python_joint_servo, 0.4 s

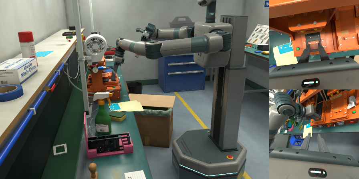R joints 79 59 -67 137 72 -61 92, 553 -138 276, 50 56 -66, 0 -77 -64, 31. L joints 87 7 -87 73 69 -84 68, 749 -37 132, 31 1 -95, 1 -100 0, 35. Torso joints 627. Base. Camera 780 1656 632, -10 -94 -33, -99 12 -3
right.servo_j([1.384, 1.029, -1.167, 2.383, 1.249, -1.069, 1.602])
right.gripper.move(0.031)
left.servo_j([1.514, 0.117, -1.526, 1.272, 1.213, -1.466, 1.180])
left.gripper.move(0.035)
torso.move(0.627)
base.move(0.000, 0.000, 0.000)

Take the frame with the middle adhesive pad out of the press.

right.servo_j([1.387, 1.028, -1.165, 2.383, 1.252, -1.071, 1.603])
left.servo_j([1.551, 0.174, -1.521, 1.500, 1.243, -1.534, 1.340])
left.gripper.move(0.042)
torso.move(0.626)
